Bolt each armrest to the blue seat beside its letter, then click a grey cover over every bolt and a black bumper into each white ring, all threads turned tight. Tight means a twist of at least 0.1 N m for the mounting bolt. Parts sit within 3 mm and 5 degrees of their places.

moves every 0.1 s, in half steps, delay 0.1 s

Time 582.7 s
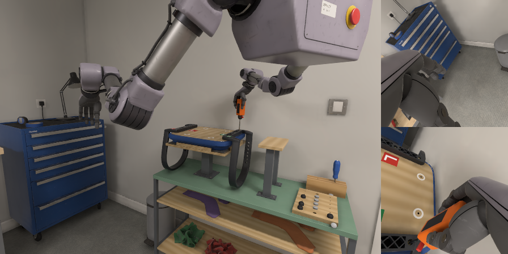C509 R581521592503600503443499582035t524522624i523572626m505570625r487568620l468566609e604488493 L401533466500600500547500412096t515512623i526395624m505394625r484394622l460398603e461509385

R498500499500482500500t507547478i498473491r500493498
R498500499500482500500
R500500500500482500500t504545478i497471490r500494498
R500500500500482500500
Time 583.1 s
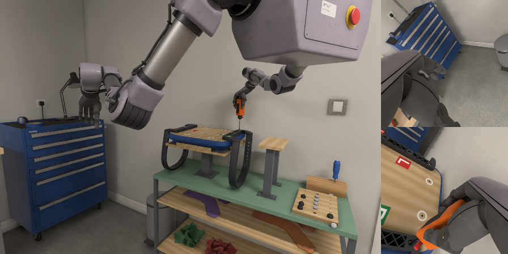C509 R580521592502600504431499573033t530523624i523573626m505569625r488564619l468566609e605485495 L401533466500600500547500412096t515512623i526395624m505394625r484394622l460398603e461509385

R500500500500482500500
R500498500500482500500
R500496500t498543480i497470490
R500490500500498500500
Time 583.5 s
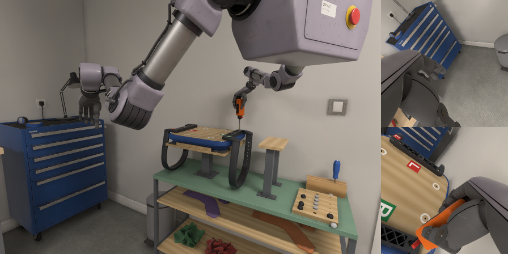C509 R580521592502600504423499563031t534525623i523573626m505568624r488561618l468566609e605482497 L401533466500600500547500412096t515512623i526395624m505394625r484394622l460398603e461509385

R500472500
R502452501500500500500t495542480
R501458503499494497500
R500480500497488497500
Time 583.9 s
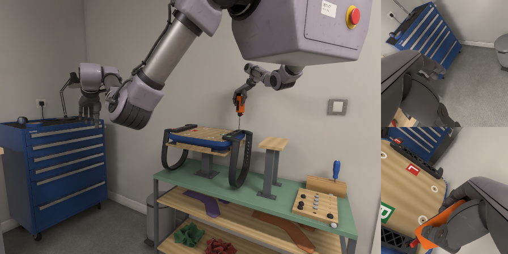C509 R581515592502600505422499562031t533525623i523573626m505568624r488561618l468566609e605480498 L401533466500600500547500412096t515512623i526395624m505394625r484394622l460398603e461509385

R498488499496478499500t494542480r500499500
R500480500498470499500
R498464499500472500500t493542480
R490456494502482501500
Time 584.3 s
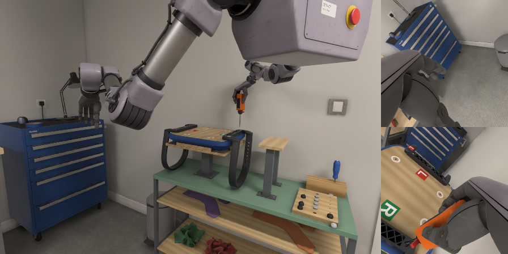C509 R580511592502600504412500547031t532525623i523573626m505568625r488562619l468566609e604472501 L401533466500600500547500412096t515512623i526395624m505394625r484394622l460398603e461509385

R483474494502504501500
R482502495500526500500
R486520497500538500500
R492522499500540500500t494543480
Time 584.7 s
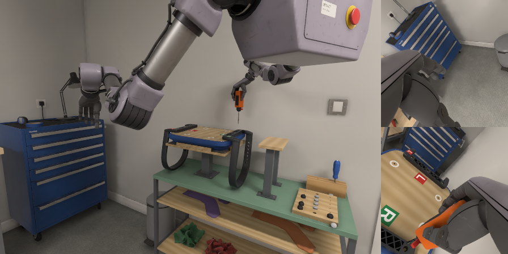C509 R577509591503600504418500558032t531525623i523574626m505569625r488562619l468566609e603478499 L401533466500600500547500412096t515512623i526395624m505394625r484394622l460398603e461509385

R494524500500540500500
R494526500502540501500
R494528498502540501500
R495526496501538498500
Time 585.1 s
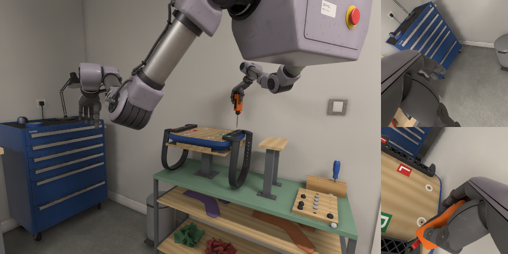C509 R576515590503600503439499579032t530524623i523574626m505569625r488563619l468566609e601487494 L401533466500600500547500412096t515512623i526395624m505394625r484394622l460398603e461509385

R493524497501538498500
R491524496502538501500
R491522495502532501500t494543480m500488495
R495526492500526500500
